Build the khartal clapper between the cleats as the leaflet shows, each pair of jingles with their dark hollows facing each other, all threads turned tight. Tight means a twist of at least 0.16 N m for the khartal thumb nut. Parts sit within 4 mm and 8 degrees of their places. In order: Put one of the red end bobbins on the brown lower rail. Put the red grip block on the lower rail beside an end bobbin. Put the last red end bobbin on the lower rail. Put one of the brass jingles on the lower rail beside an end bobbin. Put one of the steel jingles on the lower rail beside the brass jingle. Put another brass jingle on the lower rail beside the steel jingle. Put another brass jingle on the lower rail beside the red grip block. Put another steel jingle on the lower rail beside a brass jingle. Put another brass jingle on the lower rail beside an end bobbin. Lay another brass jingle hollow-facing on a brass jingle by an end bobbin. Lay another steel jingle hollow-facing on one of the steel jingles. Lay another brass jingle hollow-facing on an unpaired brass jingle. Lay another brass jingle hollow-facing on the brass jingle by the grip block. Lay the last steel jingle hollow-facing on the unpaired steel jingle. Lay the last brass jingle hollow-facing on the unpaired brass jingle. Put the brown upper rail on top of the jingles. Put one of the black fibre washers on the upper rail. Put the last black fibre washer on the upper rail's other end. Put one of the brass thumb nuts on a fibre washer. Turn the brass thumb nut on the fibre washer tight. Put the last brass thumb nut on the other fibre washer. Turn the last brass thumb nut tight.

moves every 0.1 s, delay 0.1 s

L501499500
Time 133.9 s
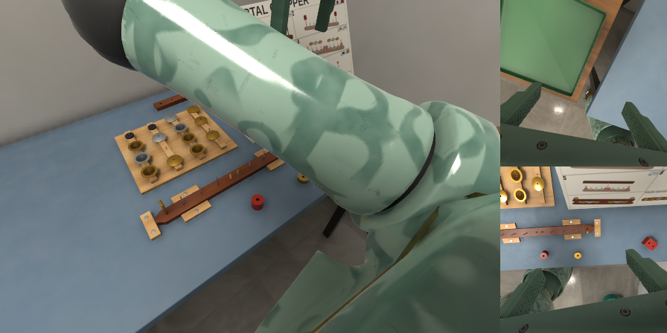C550 R521535350501600500570500572110e476512300 L359550236501600500570499572110e386511172 E454549

R501497499 L501497499
R502492499e502493498 L501492499e502493499
R502485498e504487497 L501485498e504485499
R502480498501500501500e505482496 L502478498501500501500e505478500
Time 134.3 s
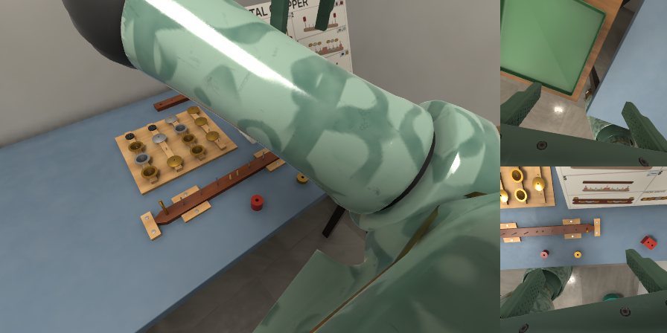C550 R520535350500600500570500572110e476512301 L358549237501600500570499572110e386511173 E454549

R502476499e507478495 L502475499e506476501
R501472500e508474495 L501471500e506474503
R500472500e507475495 L501472500e506474504
R500476499e506479496 L501477499e505477503
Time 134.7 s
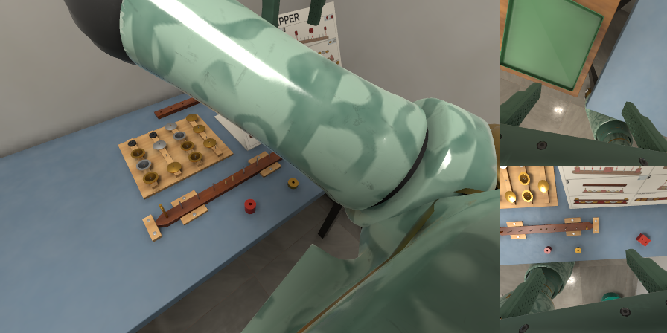C550 R517533354500600501570500572110e476511302 L355547240500600501570499572110e386510177 E454549

R501481499e505482496 L500481499e504480502
R500480500e505480496 L500479500e505479502
R500479500e505480497 L500479500e505479503
R501481500e505483497 L501481500e504482502
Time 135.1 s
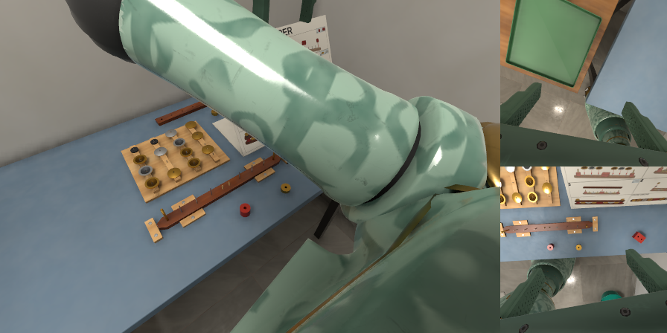C550 R514533356500600501570500572110e476511303 L352547243500600500570499572110e385509181 E454549

R500484500e504484498 L501484500e503483502
R500481500e504482497 L500482500e504481503
R500482499e504483497 L500482500e504482503
R501485499e503485498 L500484500500500500500e503485503
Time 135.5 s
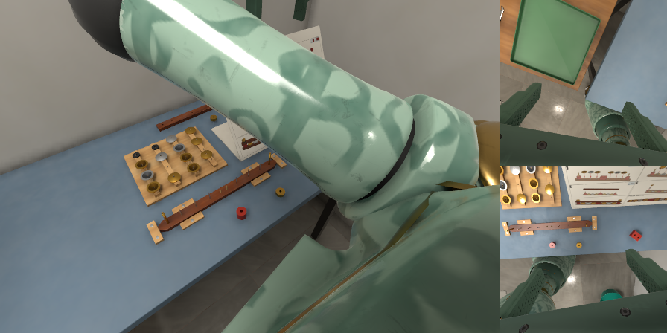C550 R511533359500600501570500572110e475512304 L349547245500600500570499572110e384509184 E454549

R500484500e504484498 L500483500e503484503
R500484501e504485499 L500484500e503485502
R500484500e503486499 L500486500e502486503
R500487500500500500500e503487499 L500488500e501486502
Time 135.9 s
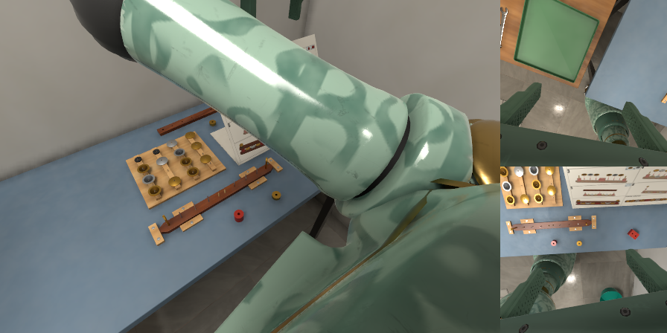C550 R509534361500600501570500572110e475513305 L347548247501600500570499572110e383510187 E454549

R499492500e501492499 L500492500500500500500e501490501
R500498500
hold
hold
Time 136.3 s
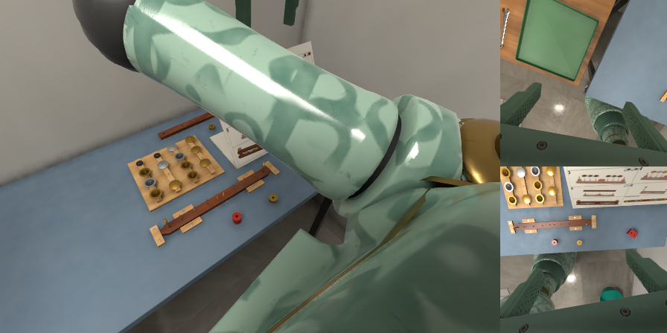C550 R508537362500600500570500572110e474515306 L346551248501600500570499572110e383512188 E454549

L500498499500500500500
R501498499 L501498499
R506503497500501500500 L499501498500500500460
R518511494499503500500 L496507496500500500460
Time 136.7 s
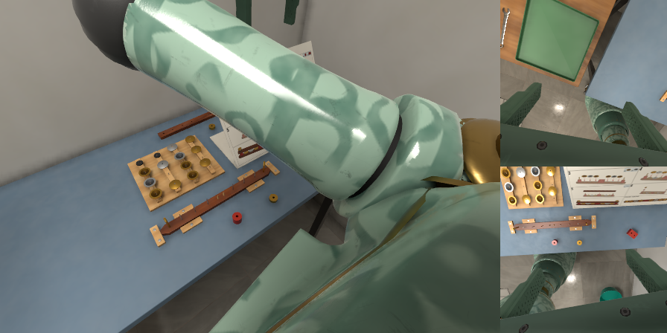C550 R509537361500600501570500571110e474515306 L346551248501600500570499572110e383512188 E454549

R530519490500505500500 L493512494500500500460
R540525486500506500500 L493513493500500501467
R544528484500507499500 L493512492
R545529483500508499500 L493512492
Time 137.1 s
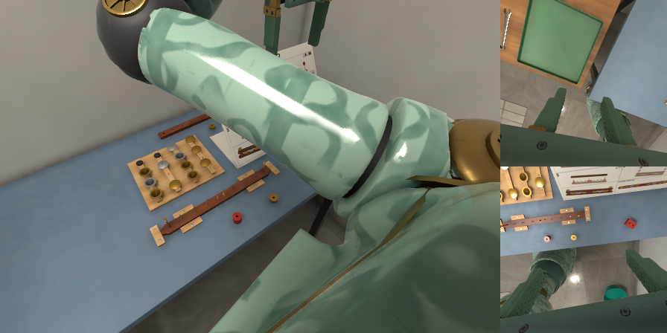C550 R525547356500600500576500565110e475523312 L342556245500600500570500572048e382515186 E454549

R546530483499508499500 L492513492
R546530483499507500500 L492513493
R545529484500507500500 L494509495
R545529484500508499500 L498504497
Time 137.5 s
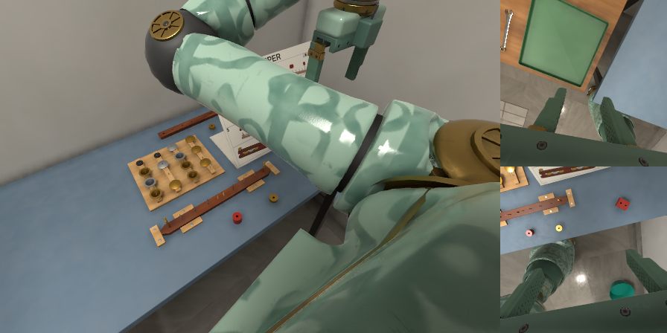C550 R544560349500600500583500556110e481532322 L339562242500600500570500572048e381519185 E454549

R545531483500508499500
R543533483500508499500
R540536483500508499500
R537538483499508500500
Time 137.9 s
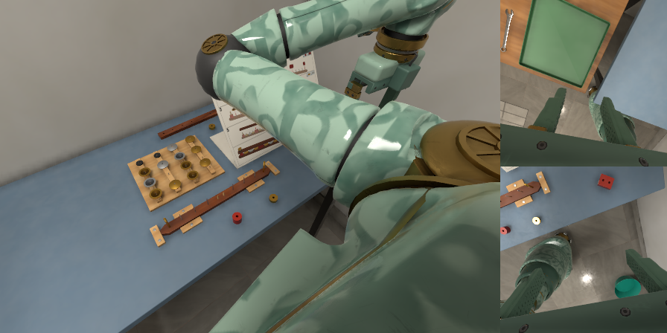C550 R562575341500600500589500546110e493543334 L339562242500600500570500572048e381519184 E454549

R534541483499509500500
R530544483500509499500
R526546483500508499500
R522548484500508499500
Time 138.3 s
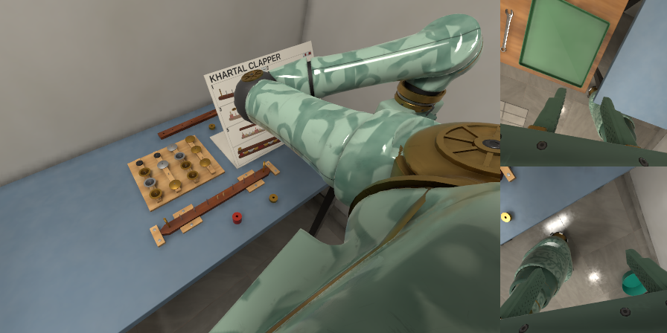C550 R575594334500600500594500534110e506561338 L339562242500600500570500572048e381519184 E454549

R518550484500509499500
R514552484500509500500e512547478
R511552485500508500500e508544472
R508553485500508500500e504542467
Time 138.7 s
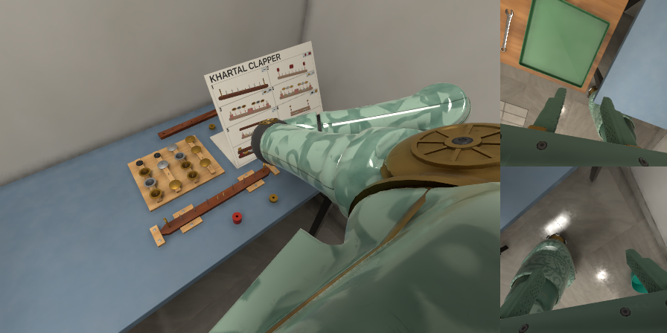C550 R582617328500600499597500522110e511583329 L339562242500600500570500572048e381519184 E454549

R507554485500508499500e504543460 L500500499
R506554485501509499500
R506554485501509500500
R506554484500508500500
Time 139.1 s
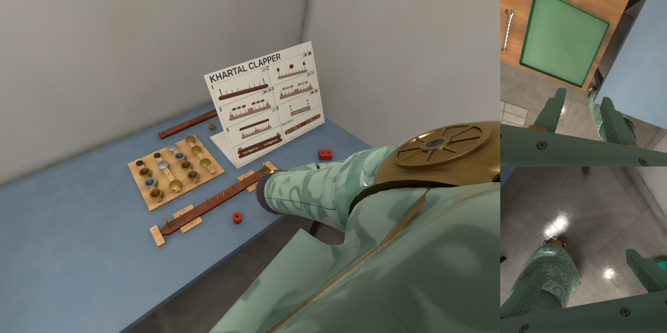C550 R585640322501600499600499510110e514601309 L339562242500600500570500572048e381519184 E454549

R506550486500507500500
R504543488501507500500e505513471
R502530492501505500500e502507482
R500515496
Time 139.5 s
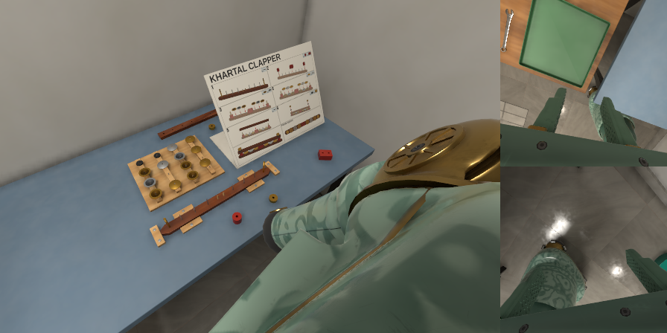C550 R587659317501600499600499500110e517608296 L339562242500600500570500572048e381519184 E454549

hold
hold
hold
B501499498
B503494489
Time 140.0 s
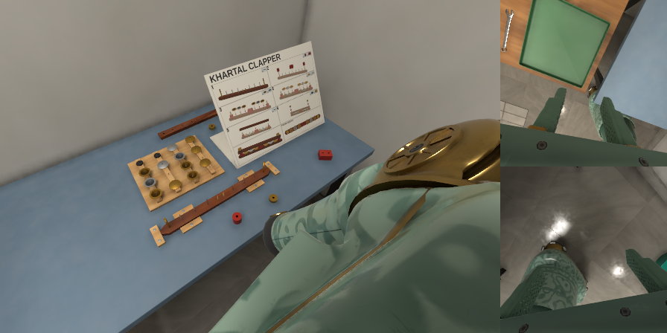C550 R587660317501600500600499500110e517608296 L339562242500600500570500572048e381519185 E454549

B506486476
B509479464
L502499504499500501500 B512473453
B515467442
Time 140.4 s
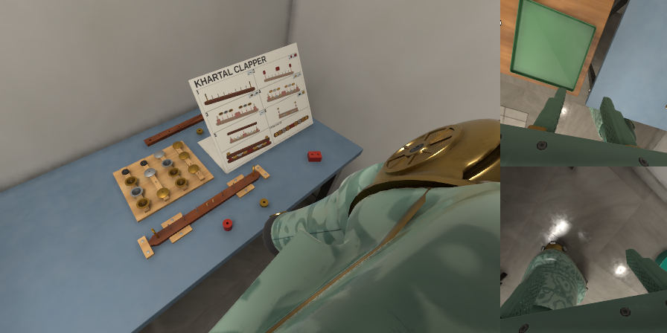C550 R587660317501600500600499500110e519608297 L339562242500600500570500572048e381519189 E454549

B517462434
B518459428
B518457426
B518456425
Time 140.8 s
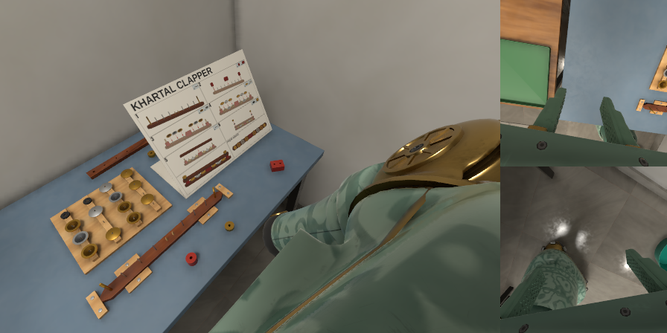C550 R587660317501600500600499500110e520608298 L339562242500600500570500572048e381519190 E454549

B518457426
B517460430
B515463437
B513469447
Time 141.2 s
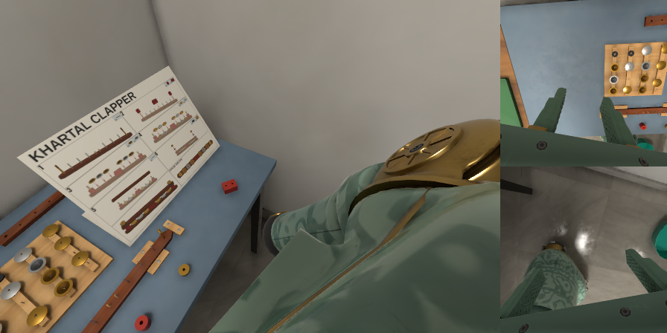C550 R587660316501600500600499500110e519608297 L339562242500600499570501572048e381519188 E454549

B512475456
B509482468
L499500498 B505489482
B502496493
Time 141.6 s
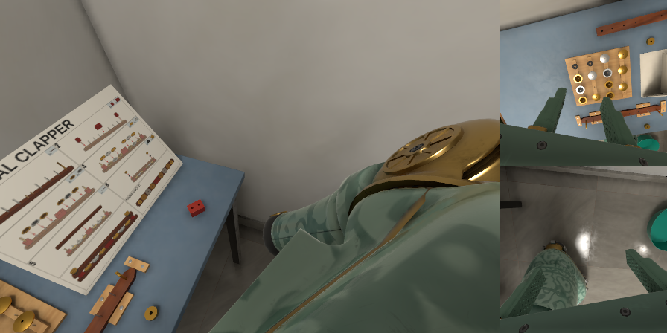C550 R587660316501600499600499500110e517608295 L339562242500600499570501572048e381519184 E454549

B503499494
B506497489
B510495482
B514493475
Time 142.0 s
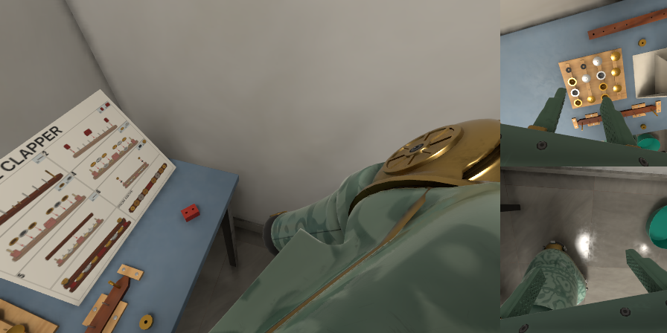C550 R587659317501600500600499500110e517608297 L339562242500600500570500572048e380519187 E454549

B517491468
B520490463
B523488458
B526486453
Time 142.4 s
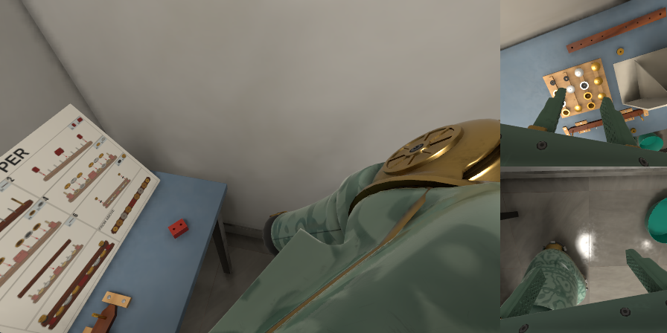C550 R587660317501600500600499500110e517608297 L339562242500600500570500572048e380519189 E454549

B527485449
B529484446
B530484445
B530484445
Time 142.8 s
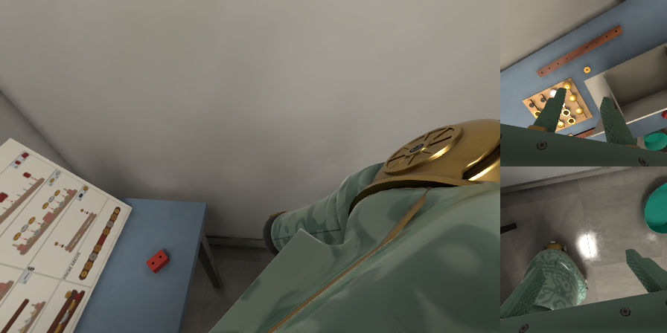C550 R587660317501600500600499500110e517608297 L339562242500600500570501572048e379519189 E454549

B530484445
B529484445
B528484447
B527485451
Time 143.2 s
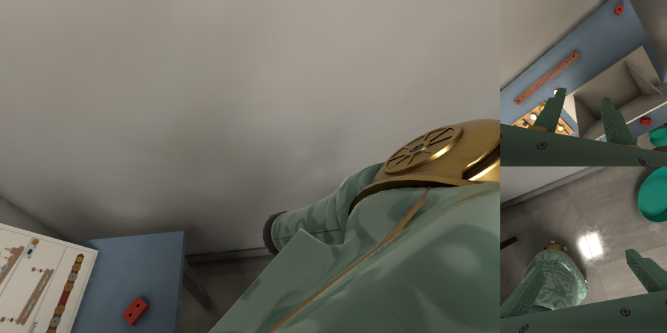C550 R587660317501600500600499500110e518608297 L339562242500600500570501572048e380519188 E454549

B525487455
B522488459
B519490464
B516491470
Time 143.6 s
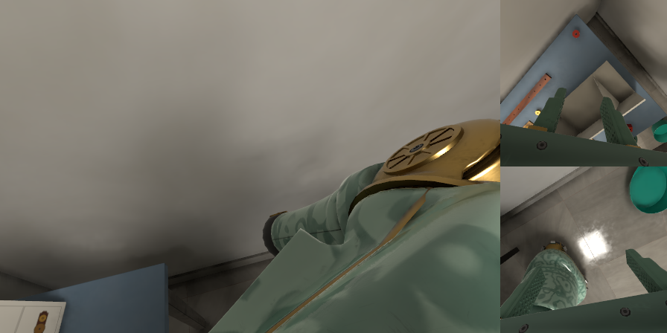C550 R587660317501600500600499500110e517608296 L339562242500600499570501572048e380519187 E454549

B513493476
B509496483
B505498490
hold
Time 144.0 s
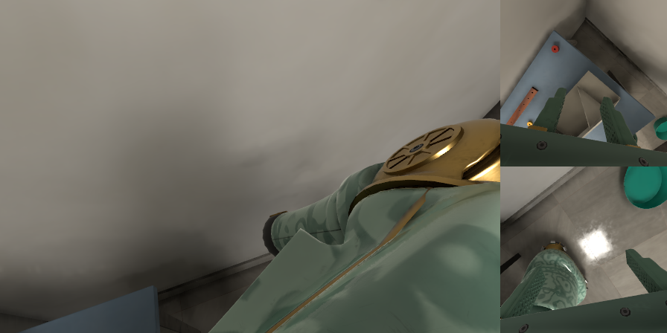C550 R587660317501600500600499500110e517608295 L339562242500600499570501572048e381519184 E454549

hold
hold
hold
hold
E510500
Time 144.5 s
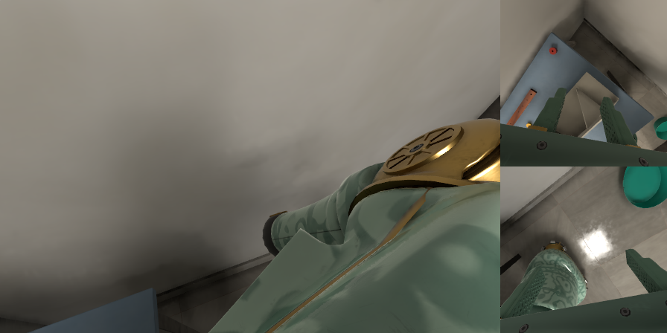C550 R587660317501600500600499500110e517608296 L339562242500600500570501572048e381519184 E454549

E532499
E562497
E593496
E621495
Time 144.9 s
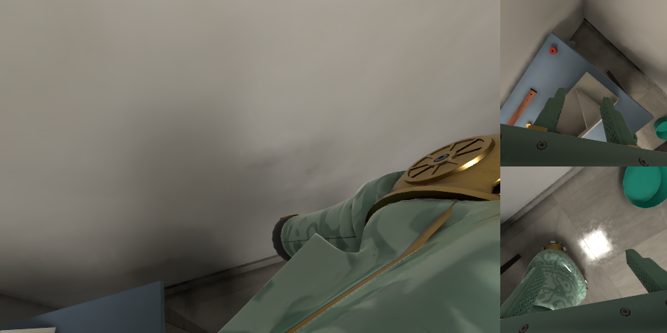C549 R600660302501600500599499484110e527608292 L343562267500600500580501560048e375519204 E463549

E642494
E656493
E661493
E657494
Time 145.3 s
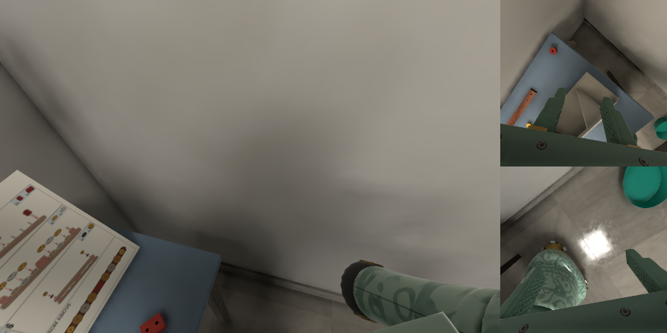C548 R623660230500600499572499430110e558609264 L394563350499600500600501503048e383520279 E498548

E644494
E624495
E596496
E564497
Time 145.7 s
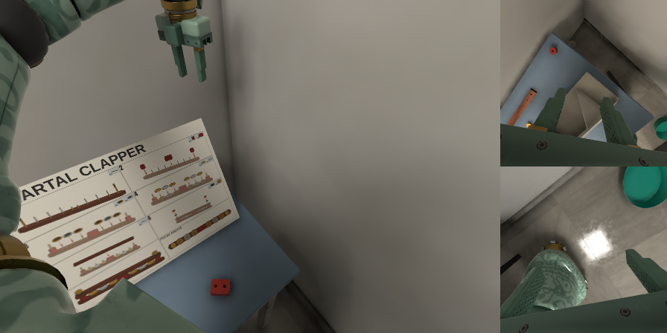C547 R601661158500600499518499402110e567609223 L482563388500600500583501445048e433520336 E534546

hold
hold
hold
hold
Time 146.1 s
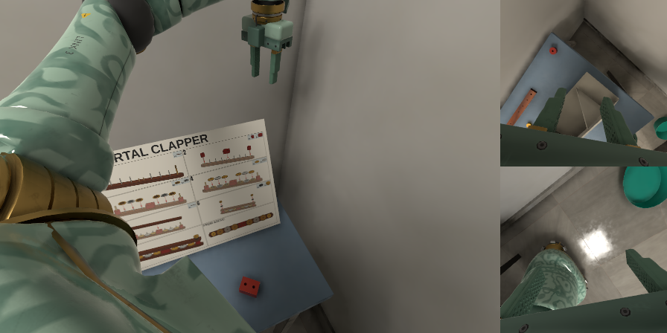C546 R588661142500600499502499400110e566609212 L509564388500600500573501432048e452520345 E543546

hold
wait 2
L496514505501497499500
L491529511502493497500
L487540516503490497500
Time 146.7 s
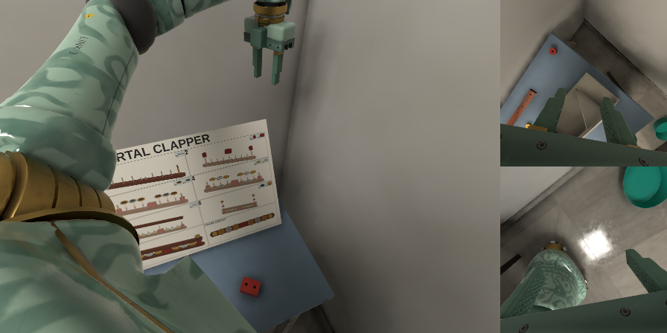C546 R588661142500600499502499400110e565609212 L508568390501600501575500434048e449524346 E543546

L485545518504488497500
L485548519505488496500
L484548519506488496500
L484549518506488497500
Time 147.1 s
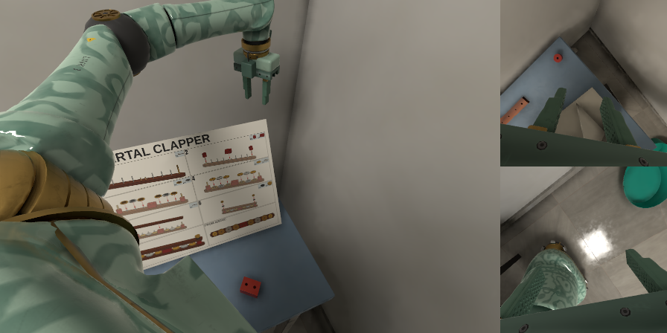C546 R588661141500600499502499400110e566609211 L502588397505600508586500448048e443534347 E543546

L485549517506488497500
L486551515506488497500
L486551513507488497500e493517498
L485551512508487498500e496516498
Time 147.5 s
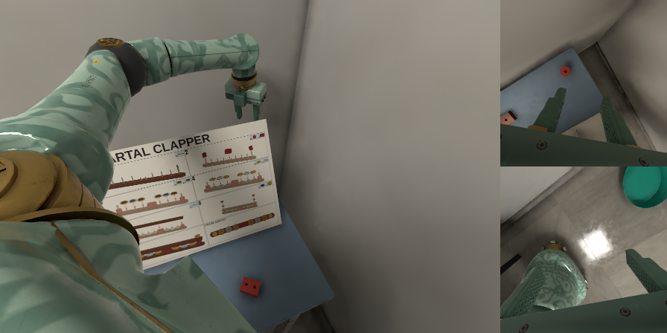C546 R588661141500600499502499400110e566609211 L496610404506598517593500464048e441542346 E543546

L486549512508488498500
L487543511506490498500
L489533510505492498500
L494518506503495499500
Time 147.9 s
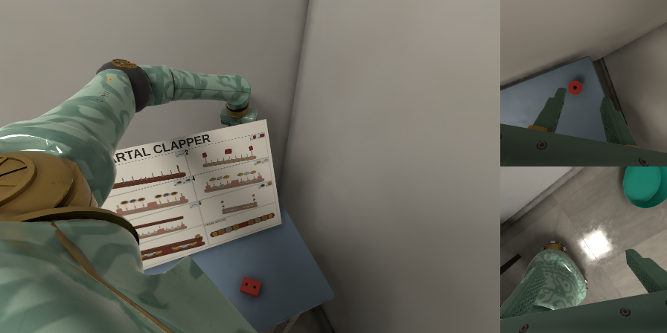C546 R588661141500600499502499400110e566609211 L490630409505596527598500481048e442550346 E543546

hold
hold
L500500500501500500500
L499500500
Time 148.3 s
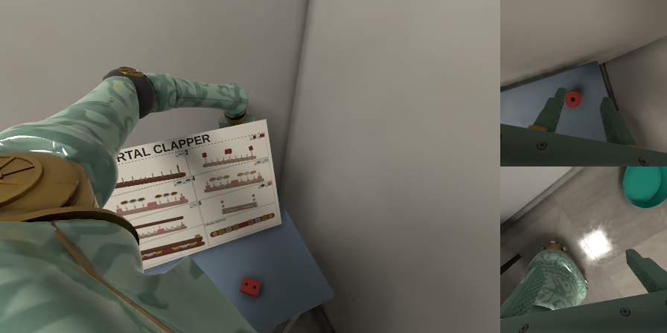C546 R588661141500600499502499400110e566609211 L489633410505596529599500483048e442551346 E543546

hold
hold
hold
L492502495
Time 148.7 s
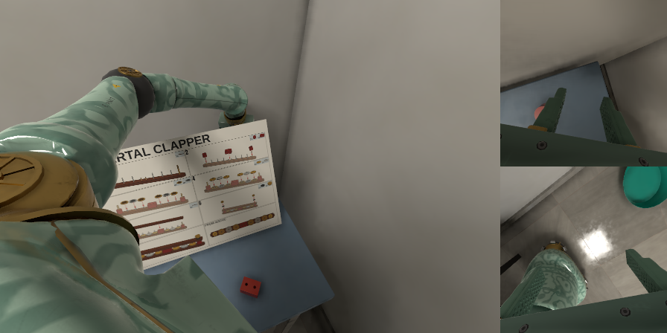C546 R588661141500600499502499400110e566609211 L489633410505595529599500483048e442551346 E543546

L482504491
L476506488
L474506487
L476506488
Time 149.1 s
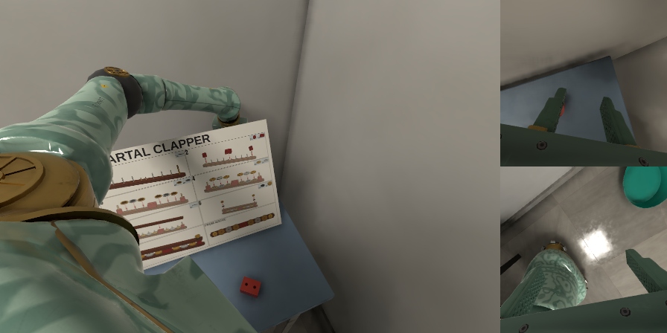C546 R588661141500600499502499400110e566609211 L481635406505595530599500483048e432550343 E543546

L480505489
L488503493
hold
hold
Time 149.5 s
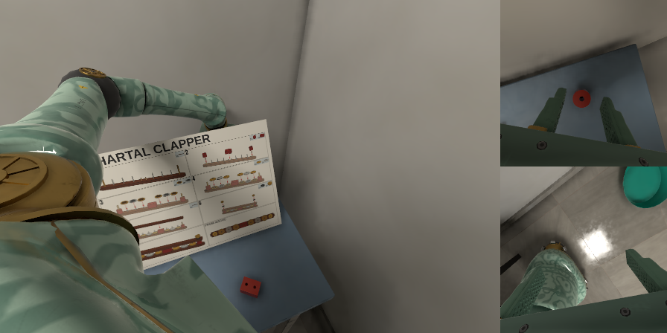C546 R588661141500600499502499400110e566609211 L474637403505595530599500483048e427549342 E543546

hold
hold
L500499500
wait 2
L500506500
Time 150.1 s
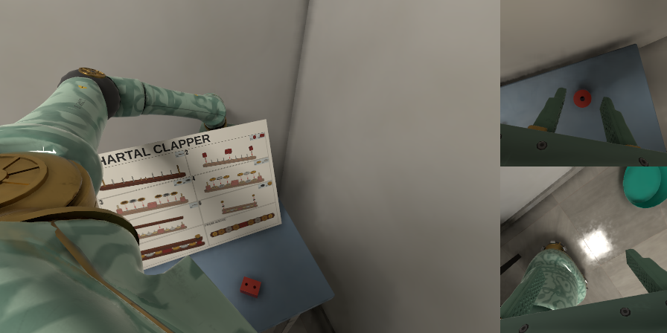C546 R588661141500600499502499400110e566609211 L474637403505595529599500483048e427549342 E543546

L500513500
L500516500
L500515500
L500509500
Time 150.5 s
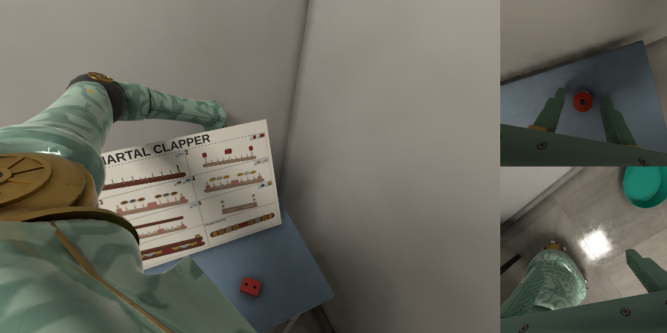C546 R588661141500600499502499400110e566609211 L474643403505596529599500483048e429552342 E543546

hold
hold
hold
L499499500500500500460
L499499500500500500460
